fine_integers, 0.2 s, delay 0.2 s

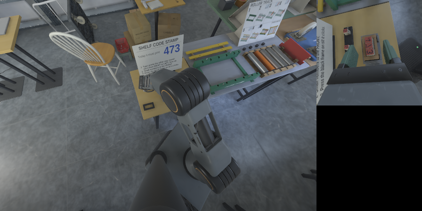R 323 375 931, 68 -45 -58, -55 -84 1, 66. Base. Camera -15 202 1525, 29 23 -93, 62 -78 0
32306,37488,93091,24692,-7325,12692,6599,0,0,0

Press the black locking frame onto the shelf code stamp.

24744,40262,94402,24667,-7724,12456,6597,1,0,-1
